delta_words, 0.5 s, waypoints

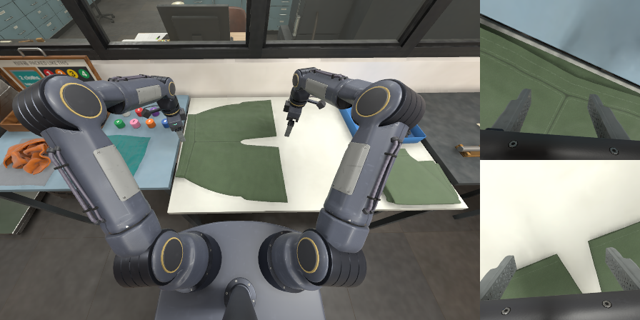R 226 579 552, 0 100 0, -31 0 -95, 110. L -260 579 504, 0 100 0, -34 0 94, 69. Base. Head 0 58. Camera 1473, 0 85 53, 100 0 0

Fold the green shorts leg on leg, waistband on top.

R left 57 down 62 near 11 ccw 19 L right 6 down 63 away 37 cw 19 B500500500 E500500
